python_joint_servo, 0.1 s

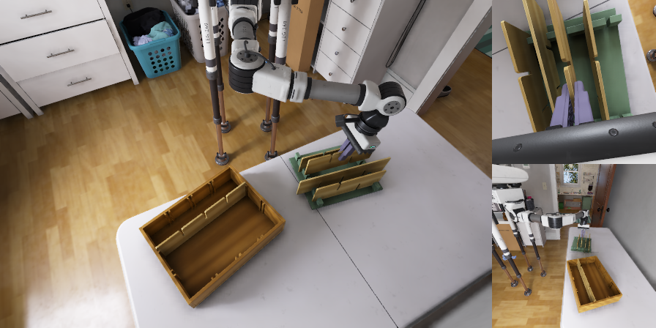R joints 7 92 -93 88 -94 101 155, 712 279 852, 7 -27 -96, -97 -25 0, 4. Torso joints 595. Base. Camera 1195 -25 1545, -55 1 -83, 3 100 -1
arm.servo_j([0.124, 1.606, -1.629, 1.529, -1.649, 1.770, 2.709])
arm.gripper.move(0.004)
torso.move(0.595)
base.move(0.000, 0.000, 0.000)

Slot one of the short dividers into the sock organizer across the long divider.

arm.servo_j([0.157, 1.750, -1.661, 1.541, -1.517, 1.737, 2.655])
arm.gripper.move(0.000)
torso.move(0.597)
